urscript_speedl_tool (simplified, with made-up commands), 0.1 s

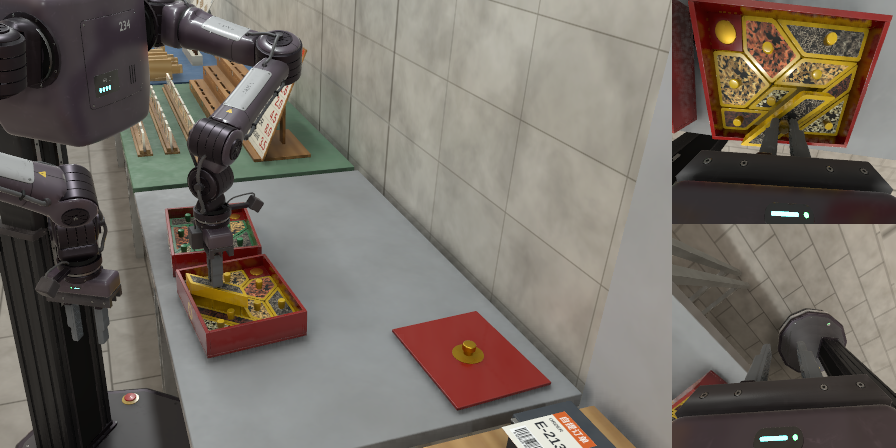R -396 705 966, 0 100 0, -99 0 15, 36. L -210 696 1150, 0 100 0, 41 0 -91, 14. Base. Camera 795, 2 44 90, 100 -4 0

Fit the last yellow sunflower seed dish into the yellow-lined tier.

right: speedl(in_tool([0.000, 0.000, 0.000, 0.00, 0.00, 0.00]), a=5)
right: rq_move(172)
left: speedl(in_tool([-0.005, -0.003, 0.050, 0.01, 0.00, -0.05]), a=5)
left: rq_move(255)
set_base([0.000, 0.000, 0.00])
